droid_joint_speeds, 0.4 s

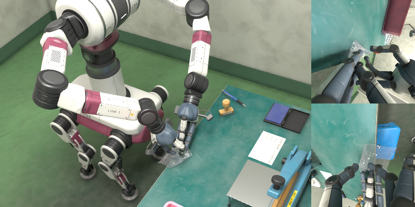R joints 118 56 51 101 -94 -42 -135, 622 -306 45, 31 17 -93, -95 0 -32, 20, tips 0 -20 145, 23 101 131, 0 18 147, -23 103 129. L joints 91 -2 71 64 -50 -14 131, 607 -256 46, 14 -84 -53, 9 -52 85, 0, tips 0 -18 144, 23 -9 156, 0 -31 158, -23 -9 156. Torso joints 146. Camera 1226 -1113 1268, -46 56 -69, 83 54 -12

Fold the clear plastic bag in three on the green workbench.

[0.05, -0.19, -0.11, 0.09, -0.46, -0.21, 0.46, 0.83, 0.000, 0.000, 0.000, 0.000, 0.000, 0.000, 0.000, 0.000, 0.000, 0.000, 0.000, 0.000, -0.01, 0.00, 0.00, -0.01, 0.00, 0.00, -0.01, 1.00, 0.000, 0.000, 0.000, 0.000, 0.000, 0.000, 0.000, 0.024, -0.008, 0.000, 0.000, 0.000, 0.001]
